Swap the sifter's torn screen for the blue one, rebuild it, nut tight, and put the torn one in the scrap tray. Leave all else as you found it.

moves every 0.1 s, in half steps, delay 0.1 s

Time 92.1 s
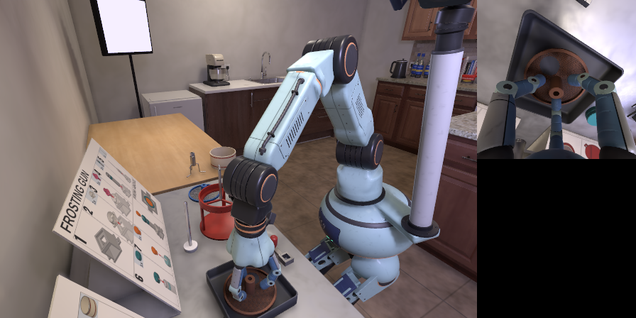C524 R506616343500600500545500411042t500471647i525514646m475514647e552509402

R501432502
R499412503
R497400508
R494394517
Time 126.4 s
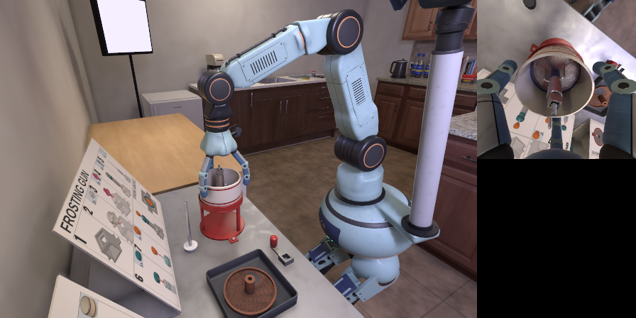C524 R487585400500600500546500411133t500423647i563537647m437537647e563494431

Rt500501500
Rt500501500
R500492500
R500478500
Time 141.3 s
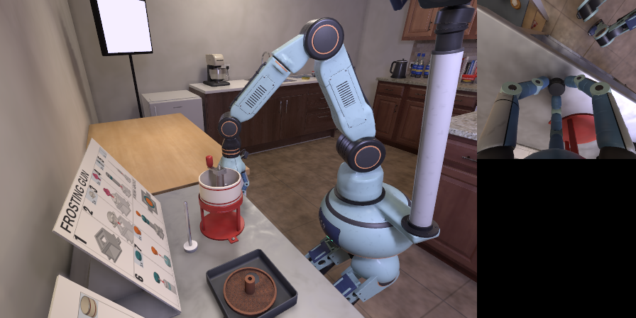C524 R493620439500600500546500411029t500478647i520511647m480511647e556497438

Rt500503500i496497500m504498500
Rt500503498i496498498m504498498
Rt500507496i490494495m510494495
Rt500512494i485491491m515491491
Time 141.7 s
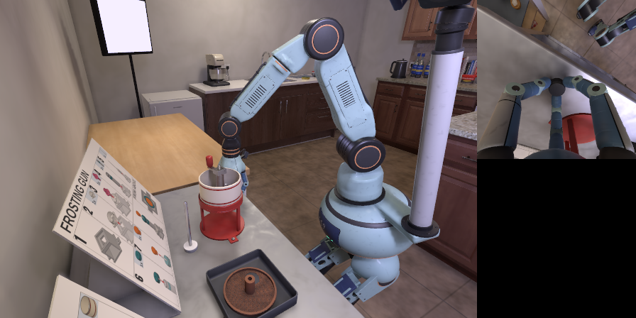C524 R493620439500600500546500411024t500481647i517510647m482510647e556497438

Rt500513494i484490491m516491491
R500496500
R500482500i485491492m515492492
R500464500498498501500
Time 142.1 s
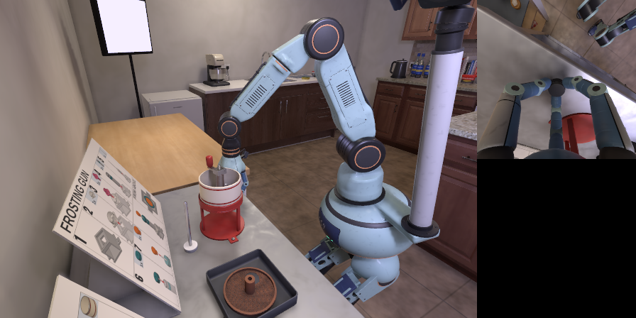C524 R493620439500600500546500411022t500482646i516510646m483509646e556497438

R500442500498490501500
R500422500500480500500
R500406500502472499500
R500396500502466499500
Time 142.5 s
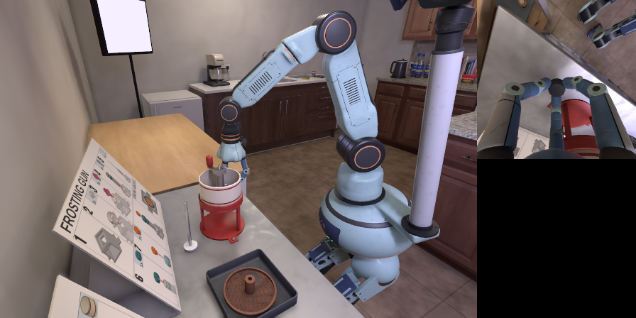C524 R493605439499600500555500416022t500482646i516510646m483509646e563494439

R500394500499464498500
R500396500499466498500
R499394496499466498500
R498396490499466498500
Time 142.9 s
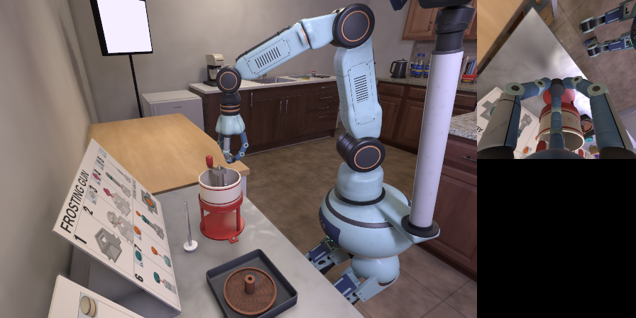C524 R493582439500600500574500433022t500482646i516510646m483509646e574490438

R495402470499466498500
R490416448500466500500
R485440424500466500500
R482464406499464498500
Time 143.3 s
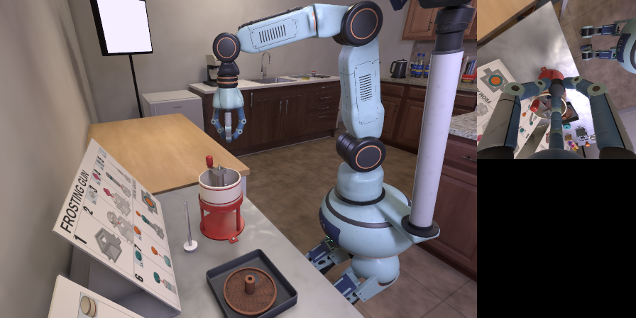C524 R491562431499600500589500455022t500482646i516510646m483509646e578489438

R481486398499464498500
R480498396500466500500
R481516404500466500500
R485532420497466499500
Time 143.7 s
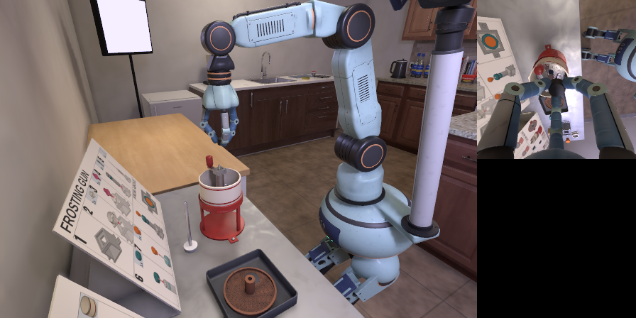C524 R488560409500600501598500479022t500482646i516510646m483509646e572491435

R492540452497466499500
R497538482498468501500
R499524498498480501500
R500508500
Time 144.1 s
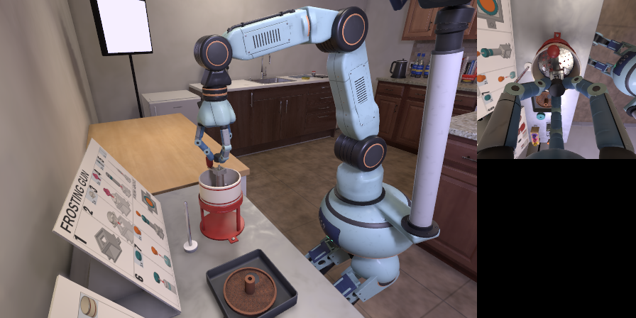C524 R486567401500600500600500503022t500482646i516510646m483509646e567493432

hold
hold
R498504501i486490491m515493492
R498508501
R500512500
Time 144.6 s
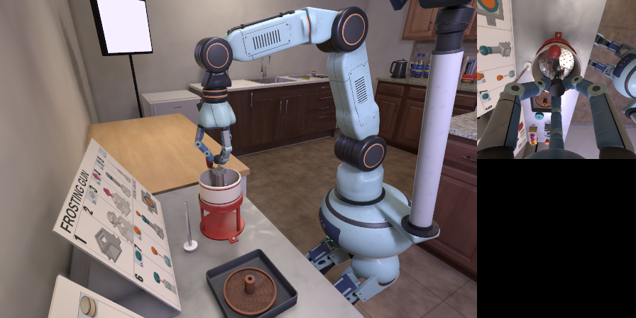C524 R486568401500600500600500504022t500482646i516510646m483509646e566493432

R500514500
R500516500
R500516500
R500510500
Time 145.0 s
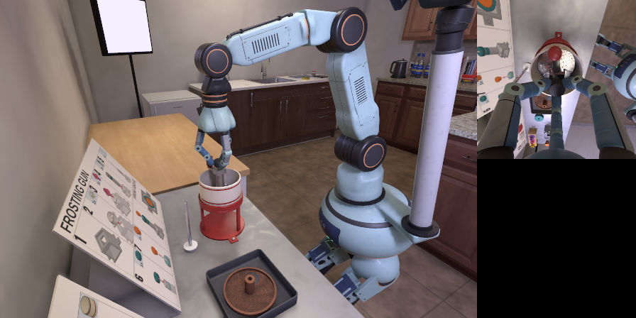C524 R486571401500600500600500504022t500482646i517509646m483510646e566493432

hold
hold
R500504500500546500500
R500504500500592500500
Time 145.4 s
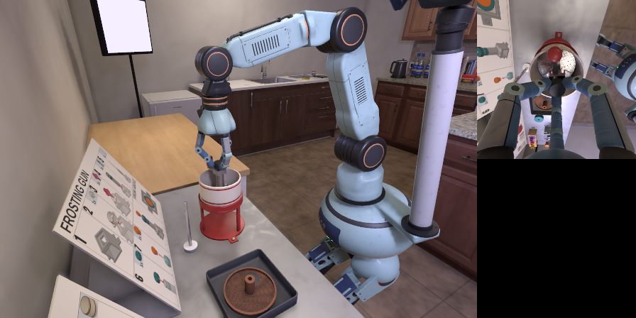C524 R486572401500600500600500504022t500482646i517509646m483510646e566493432

R500504500500608500500i484491492m514491493
R500504500500610500500
R500504500500610500500
R500504500500612500500
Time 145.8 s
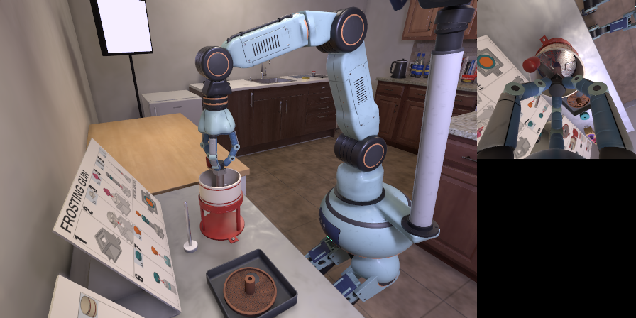C524 R486572401500600500570500429022t500482646i517509646m484510645e566493432

R500502500500612500500
R500502500500612500500
R499504498500610500500
R499504498500610500500
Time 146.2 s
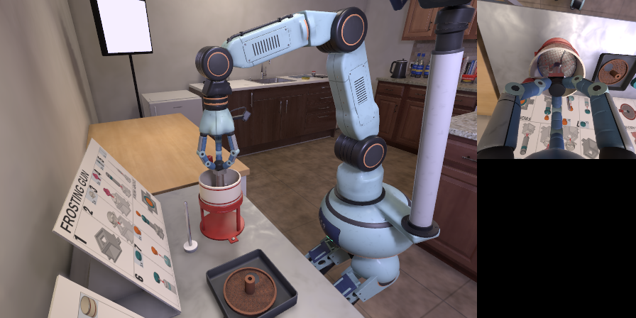C524 R486572401500600500496500400022t500482646i517509646m484510646e566493432

R497502499501612502500
R497502499501612502500
R497504499498612501500i484492492m513491493
R498504501498612501500
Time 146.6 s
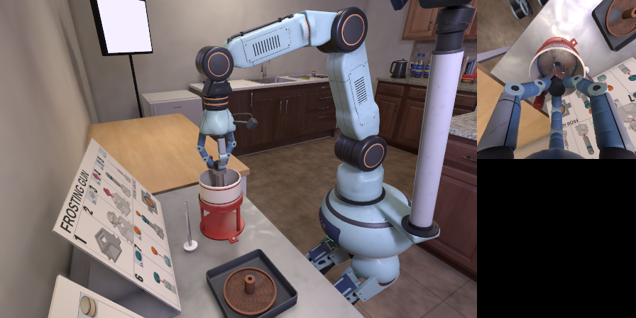C524 R486572401500600500424500435022t500482646i517509646m484510646e566493432

R498502501501612502500
R497502499501612502500
R497502499500612500500
R498502501500612500500
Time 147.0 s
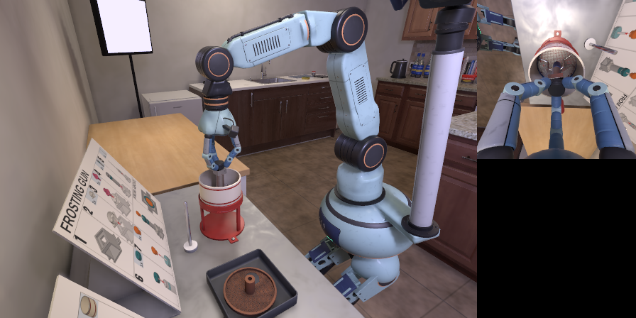C524 R486572401500600500401500512022t500482646i517509646m483509646e566493432

R498502501501612502500
R498502501501610502500
R498502501501610502500
R498502501501610502500
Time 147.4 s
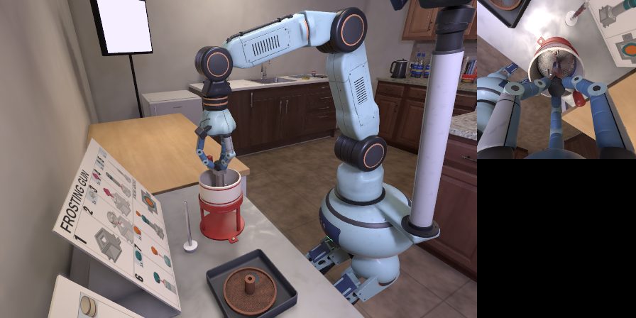C524 R486572401501600500441500581022t500482646i517509645m483509646e566493432

R498502501501612502500
R499502503499612503500
R499502503501612502500
R498502501500612500500
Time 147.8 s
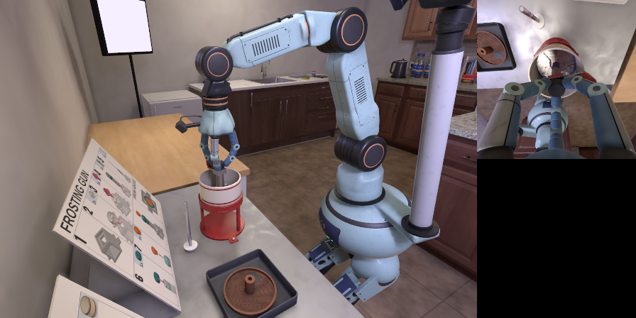C524 R486572401500600500519500598022t500482646i516509645m483509646e566493432

R498502501500612500500
R499502503501604502500
R500502500501564502500
R500502500500524500500
